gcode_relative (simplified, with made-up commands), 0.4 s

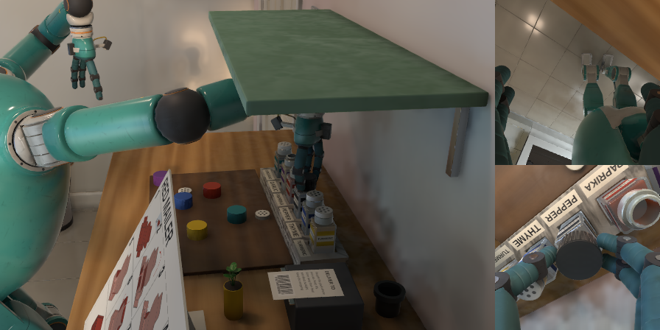R 503 -514 121, -1 2 -100, 88 48 0, 39, tips 0 -28 145, 12 27 147, -12 28 146. L 321 197 195, 0 1 -100, 0 -100 -1, 126, tips 0 75 145, 12 -74 147, -12 -74 147. Base. Camera -245 -1289 617, 56 73 -40, 79 -61 0

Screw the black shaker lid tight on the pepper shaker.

T1 G91 G1 X0.8 Y-1.0 Z1.0 A-0.1 B-0.7 C43.2 S47.1
T1 M100 (thumb) 0.0 -2.8 0.1
T1 M100 (index) 0.0 3.6 0.1
T1 M100 (middle) 0.0 1.9 0.1
